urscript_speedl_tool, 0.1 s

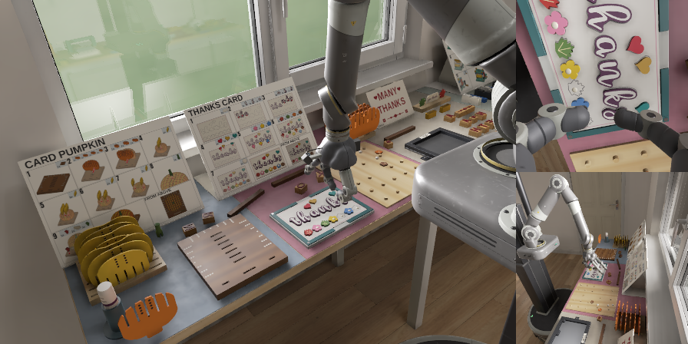R 155 634 930, -1 100 4, -33 -4 94, 25, tips 0 -25 158, 30 122 159, 0 23 160, -30 121 161. Base. Camera 701, -5 51 86, 99 10 0

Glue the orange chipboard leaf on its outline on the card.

speedl(in_tool([-0.147, 0.168, 0.009, -0.01, -0.03, 1.64]), a=5)
rq_move(213)
set_thumb([0.000, 0.000, 0.000])
set_index([0.000, 0.000, 0.000])
set_middle([0.000, 0.000, 0.000])
set_ring([0.000, 0.021, -0.008])
set_base([0.000, 0.000, 0.00])
